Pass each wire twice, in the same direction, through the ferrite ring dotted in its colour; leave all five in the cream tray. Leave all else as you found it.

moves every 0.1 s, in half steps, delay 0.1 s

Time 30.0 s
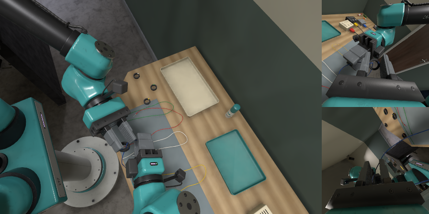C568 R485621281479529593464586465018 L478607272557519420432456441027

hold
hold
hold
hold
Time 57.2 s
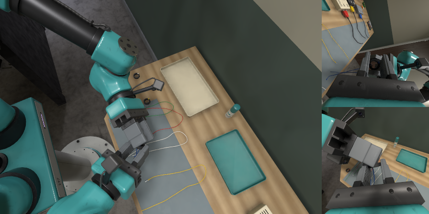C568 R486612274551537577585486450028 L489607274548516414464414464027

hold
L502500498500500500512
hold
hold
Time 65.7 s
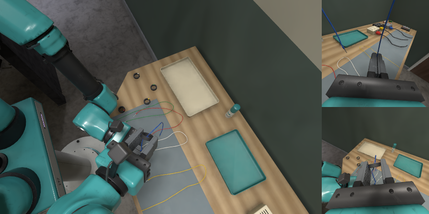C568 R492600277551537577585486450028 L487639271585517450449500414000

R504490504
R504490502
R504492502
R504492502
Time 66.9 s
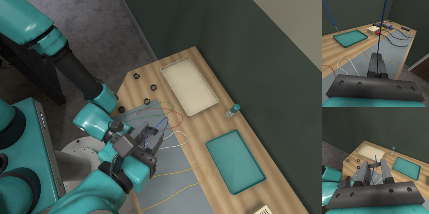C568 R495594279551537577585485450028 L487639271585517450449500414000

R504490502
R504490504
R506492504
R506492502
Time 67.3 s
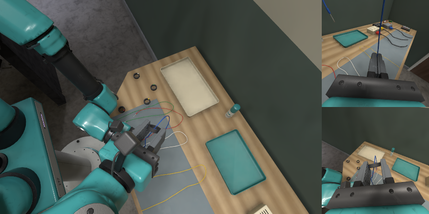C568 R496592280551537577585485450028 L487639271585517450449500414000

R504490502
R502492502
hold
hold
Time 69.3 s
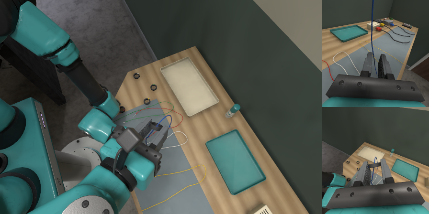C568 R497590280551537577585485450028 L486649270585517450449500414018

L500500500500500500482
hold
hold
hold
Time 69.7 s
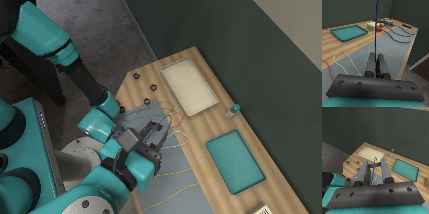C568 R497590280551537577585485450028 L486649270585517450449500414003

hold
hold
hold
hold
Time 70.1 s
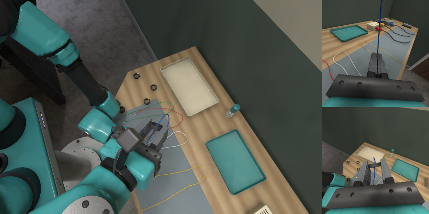C568 R497590280551537577585485450028 L486649270585517450449500414000

hold
hold
hold
hold
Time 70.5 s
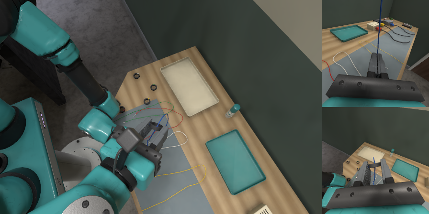C568 R497590280551537577585485450028 L486649270585517450449500414000

hold
hold
R500504500 L506472520
R500508500502498498500 L512444540
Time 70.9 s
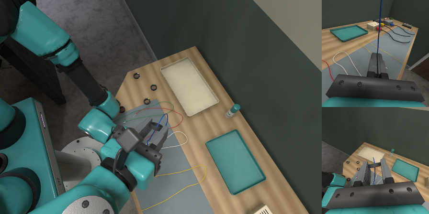C568 R497590280552537577585485450028 L486648270585517450449500414000

R498516500506498498500 L512440546
R500524498508500498500 L512446546
R500528498512500494500 L512452546
R500534498514500494500 L512458544
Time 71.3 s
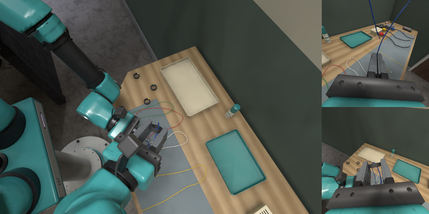C568 R497594280552533579586486450028 L489636280585517450449500414000

R502540498514500494500 L512464542
R500542498514500492500 L510466538
R500546498516500492500 L510464534
R498546498518500490500 L508464528
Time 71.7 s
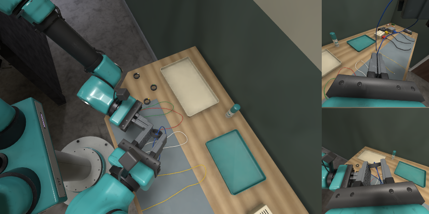C568 R497603280553521582585487448028 L492628289585517450449500414000

R500548498518500490500 L506462518
R500548496518500492500 L504460510
R498546496516500492500 L502456504
R498542498516500492500 L500456500
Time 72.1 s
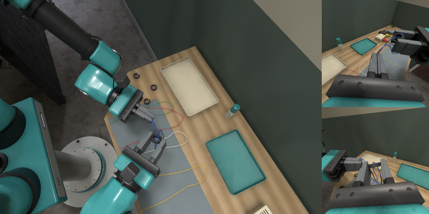C568 R497613279554507584584489447028 L493619293585517450449500414000

R498540498516500494500 L500450498
R500536498512500494500 L502448498
R500530498510500494500 L502442498
R500526498510500496500 L502438498
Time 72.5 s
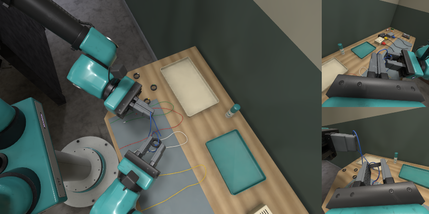C568 R496622279554495584583490445028 L493608293585517450449500414000

R498518500506500498500 L504430494
R498512502504500498500 L508430486
L516452474
L524478466
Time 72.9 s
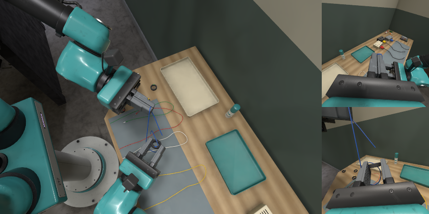C568 R496625279554490583583491445028 L494594290585518450449501414000

R500506498 L524492466498500498500
L520498472
R498506498 L514498482
L508498488
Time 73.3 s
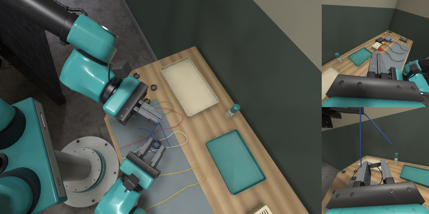C568 R496625279555489583583492445028 L499594283585518450449501414000

hold
hold
L502496500
hold
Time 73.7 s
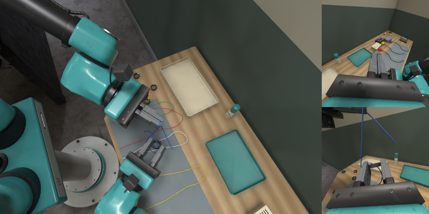C568 R496625278555489583583492445028 L499594282585518450449501414000

hold
hold
hold
L498496502504500508500
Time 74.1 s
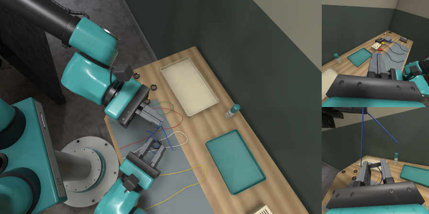C568 R496625278555489583583492445028 L499594282585518450449501414000

L494496502508502516500
L492494504510500520500
L492496504508500518500
L494496504508498514500
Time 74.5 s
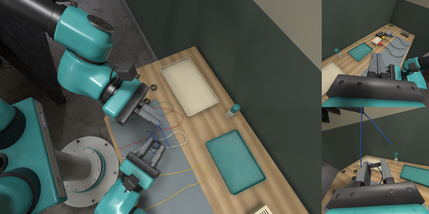C568 R496625278554489583583491445028 L498594283581531451448500415000

L500494506506498510500
L498496506506498510500
L496498506506498510500
L498492502506498510500
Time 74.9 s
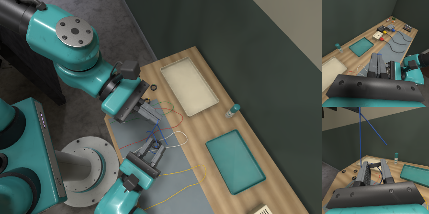C568 R496625278554489583583491445028 L497594284578540453448500414000

L498496504506498510500
L498496502506498510500
L500496502506498510500
L498496498506498510500
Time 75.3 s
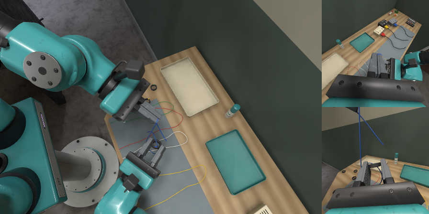C568 R496625278554489583583491445028 L497594284575549455448500414000

L498498500506498510500
L500504496506500512500
L504512494506498512500
L504514492506498508500
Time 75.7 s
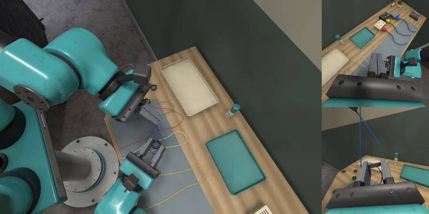C568 R496625278554490583583491445028 L497594284570558458449500414000

L502510494504500504500
L500506498
L500504500500500502500
hold
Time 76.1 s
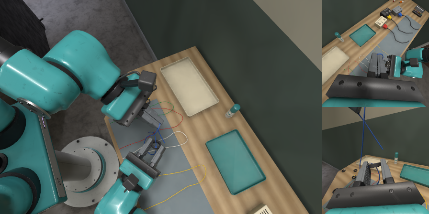C568 R496625278554490583583491445028 L497596283568561460449501414000

hold
hold
hold
hold
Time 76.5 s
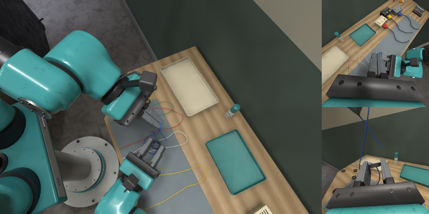C568 R496625278554490583583491445028 L497596283568561460449500414000

hold
hold
hold
L498502504496504510500
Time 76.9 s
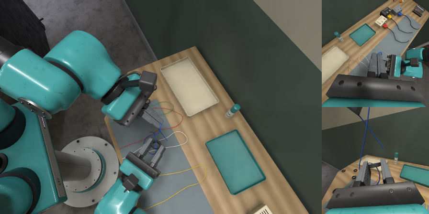C568 R496625278554490583583491445028 L497596283568561460449500414000

L494502508494508520500
L492502506492512522500
L490506504492512520500
L490508502494506512500
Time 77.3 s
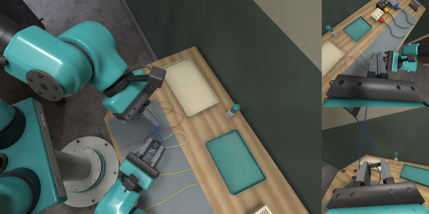C568 R496625278554490583583491445028 L496597284557568453444489418000

L492508500498502506500
L494506500
L498504500
L500502500
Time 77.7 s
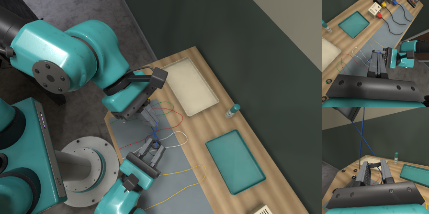C568 R496625278554490583583491445028 L494598284553569451443486419000

hold
hold
hold
hold
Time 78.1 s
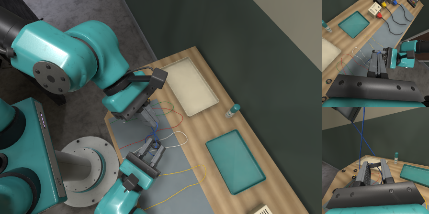C568 R496625278554490583583491445028 L494599284553569451443486419000

hold
hold
L490504496
L484508494
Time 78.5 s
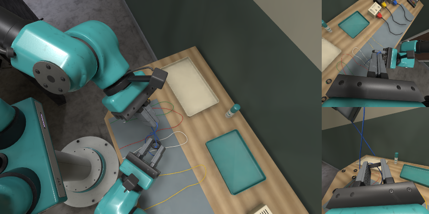C568 R496625278554490583583491445028 L494599284553569451443486419000

L486510492
L494512492
L496512492
L496512494
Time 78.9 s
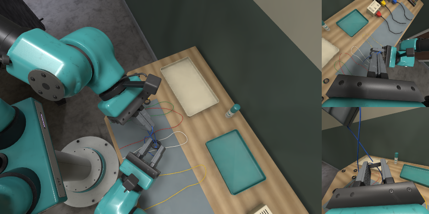C568 R496625278554490583583491445028 L491601282553569451443486419000

L498508494
L498508494
hold
hold
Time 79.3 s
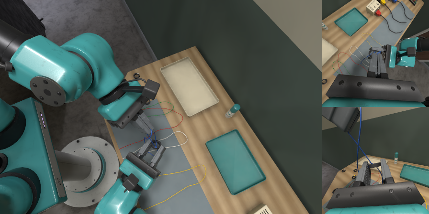C568 R496625278554490583583491445028 L491603281553569451443486419000

hold
hold
hold
L502508498
L504518494
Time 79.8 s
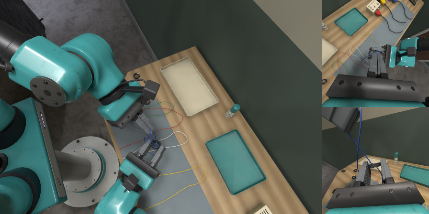C568 R496625278554490583583491445028 L491603281553569451443486419000

L504526490
L504530488
L506532488
L506534486
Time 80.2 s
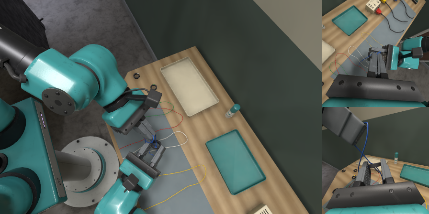C568 R496625278554490583583491445028 L492609279553569451443486419000

L506536486
L504534486
L502520492
hold
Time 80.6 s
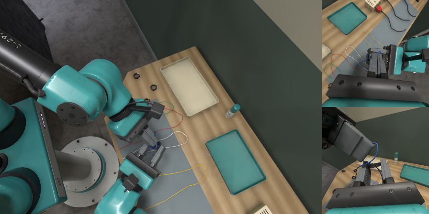C568 R496625278554490583583491445028 L493616276553569451443486419000

hold
hold
hold
hold
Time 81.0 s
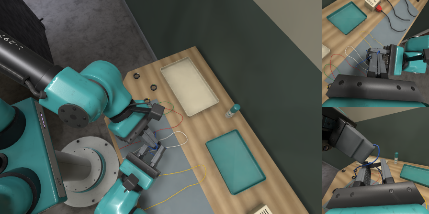C568 R496625278554490583583491445028 L493616276553569451443486419000

hold
L500500500500500500512
hold
hold
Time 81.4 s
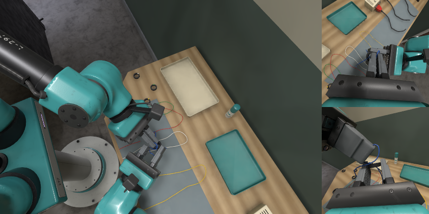C568 R496625278554490583583491445028 L493616276553569451443486419007

hold
L496494506
L488482514
L490478524502500496500
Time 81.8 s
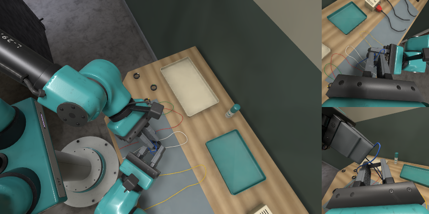C568 R496625278554490583583491445028 L492615277553569451443486419012

L504484532506500490500
L522492540508498484518
L534500544510498480500
L530502536508498482500
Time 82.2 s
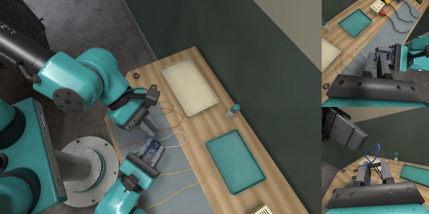C568 R496625278554490583583491445028 L495612284559566454443494418017

L514502516
L504500504502500498500
hold
L500500500
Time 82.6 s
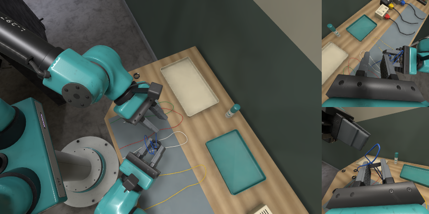C568 R496625278554490583583491445028 L498613287563564456443500418030

hold
hold
R500498500500492500500 L502508502496504496488
R500496502500484500500 L506514502492510490500
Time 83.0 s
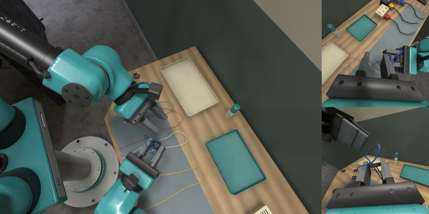C568 R496625278554490584583491446028 L498613287563564456443501418030

R500496502500482500500 L508516502490512488500
R498496502500478500500 L508514502488514486500
R498494502500474500500 L510518502486518484500
R498494502500474500500 L512520502484520484500
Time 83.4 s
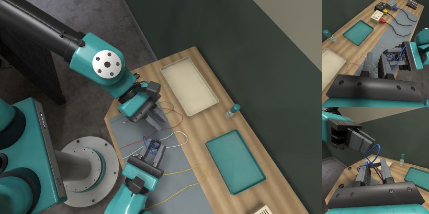C568 R496624279540490591591491459028 L499617288564554445435500424018

R498494502500472500500 L512518504484520482500
R500494502500472500500 L512520504484520480500
R498492502500472500500 L512520504484520480500
R498492502500472500500 L510522504484520482500
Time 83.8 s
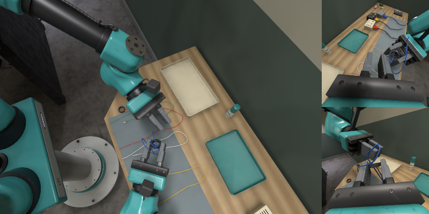C568 R496623279520490597597491479028 L502621288561538431425501434018

R498492500500470500500 L508522502482520482500
R498494500500470500500 L506522498482520482500
R498494500500472500500 L502522492484518482500
R498494500500472500500 L494522482486518482500
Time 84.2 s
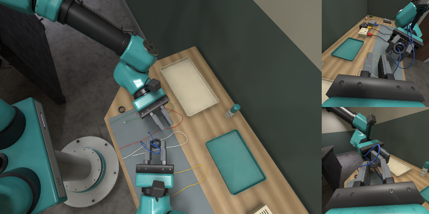C568 R495622279498490599600491501028 L503626288554521419416505446018

R498492500500472500500 L488520474486516484500
R498494500500480500500 L484518468488514486500
R500498500 L482518466490514488500
L486512474492510492500
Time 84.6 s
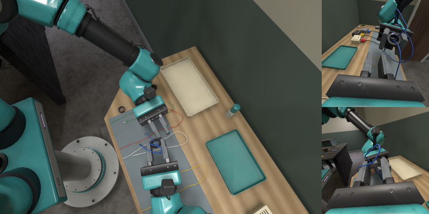C568 R495620279481490598598491518028 L500630282546507411411510455018

hold
hold
hold
hold
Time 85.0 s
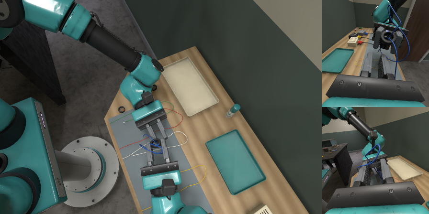C568 R495620279481490598598491518028 L499631280543503410410511457018

hold
L500498484500500500497
L502498468
L506500468
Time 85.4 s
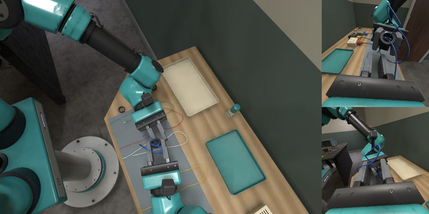C568 R495620279481490598598491518028 L499631278543503410410511457015

L508500476
L504500486
hold
hold
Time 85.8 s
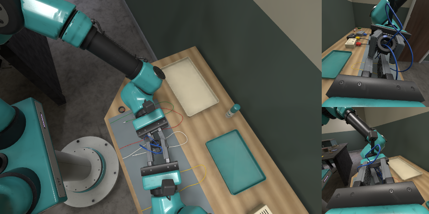C568 R495620279481490598598491518028 L500631273543503410410511457015

L500500500500500500485
hold
hold
hold
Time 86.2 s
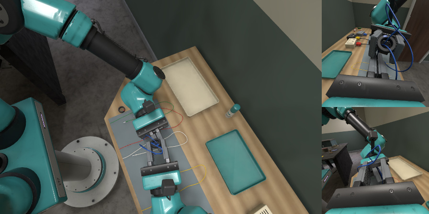C568 R495620279481490598598491518028 L500631273543503410410511457000

hold
hold
hold
hold
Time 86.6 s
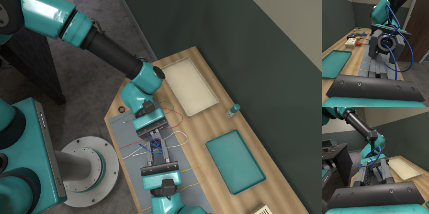C568 R495620279481490598598491518028 L500631273543503410410511457000

R500498500 L500502502
R500494502 L498506504
R500490502 L496508504
R500488500 L496508502
